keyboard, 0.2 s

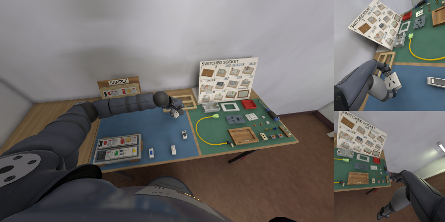R 528 305 122, 0 100 0, 46 0 89, 96, tips 15 -12 123, 21 106 124, 4 106 125, -13 107 122, -28 104 102. L 55 556 405, 0 100 0, -66 1 -75, 41, tips 15 -18 124, 23 -73 125, 7 -74 125, -10 -42 58, -22 -41 53. Base. Camera 656, 0 80 60, 100 0 0

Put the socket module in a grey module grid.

L> x15
